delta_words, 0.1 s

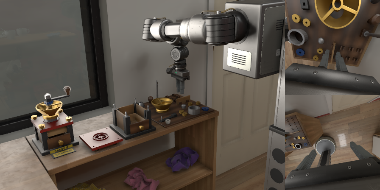R 532 307 1769, 0 100 0, 86 0 52, 110. L 176 589 1633, 0 100 0, -48 1 88, 22. Base. Camera 674, -2 35 94, 100 5 0

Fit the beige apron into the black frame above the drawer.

R right 0 L right 14 down 13 away 14 ccw 4 B500500500
